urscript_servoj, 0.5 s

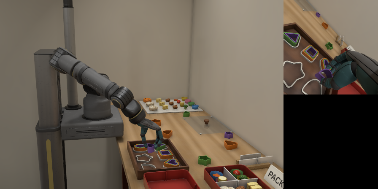R joints 135 57 73 108 -28 38 -54, 242 -381 99, 1 0 -100, 100 -9 1, 22, tips 13 20 105, 18 55 106, 3 55 105. Torso joints 588. Base. Camera 9 -1390 547, 18 95 -24, 98 -19 1
servoj([2.3594, 0.9894, 1.2789, 1.8873, -0.4944, 0.6713, -0.9457])
rq_move(186)
set_thumb([0.013, 0.020, 0.105])
set_index([0.018, 0.055, 0.106])
set_middle([0.003, 0.055, 0.105])
set_torso([0.588])
set_base([0.000, 0.000, 0.0000])

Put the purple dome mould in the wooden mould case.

servoj([2.3102, 1.1140, 1.2075, 1.7674, -0.5351, 0.7413, -1.0853])
rq_move(232)
set_thumb([0.014, 0.027, 0.103])
set_index([0.018, 0.050, 0.105])
set_middle([0.003, 0.052, 0.104])
set_base([0.000, 0.000, -0.0001])
